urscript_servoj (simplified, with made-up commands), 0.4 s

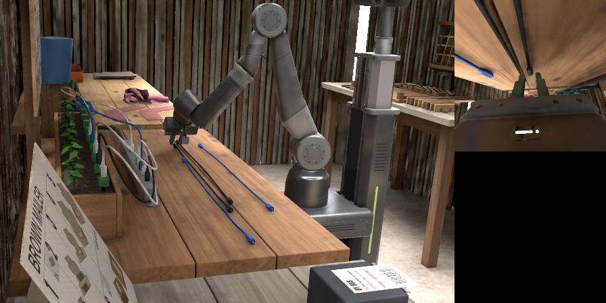R joints 13 29 112 -65 50 -54, 445 -275 829, 0 -71 -70, 100 1 0, 22. Torso joints 277. Base. Camera 844 1543 1275, -30 -92 -25, -95 30 5
servoj([0.2270, 0.5008, 1.9487, -1.1336, 0.8666, -0.9492])
rq_move(205)
set_torso([0.277])
set_base([0.000, 0.000, 0.0000])

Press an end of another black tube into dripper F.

servoj([0.2347, 0.5198, 1.9569, -1.1607, 0.8503, -0.9176])
set_base([0.000, 0.000, 0.0001])
